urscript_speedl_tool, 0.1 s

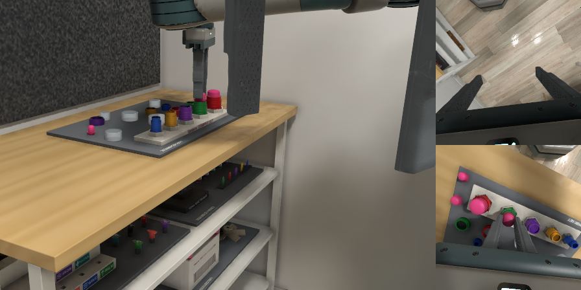R -38 254 1259, 0 100 0, -20 0 -98, 28. L 64 74 298, 0 100 0, 62 0 -79, 128. Base. Camera 341, 1 30 95, 100 -3 0

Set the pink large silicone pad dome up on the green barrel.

speedl(in_tool([0.003, 0.004, 0.014, 0.00, 0.00, 0.35]), a=5) # right
rq_move(255) # right
speedl(in_tool([0.000, 0.000, 0.000, 0.00, 0.00, 0.00]), a=5) # left
rq_move(0) # left
set_base([0.000, 0.000, 0.00])
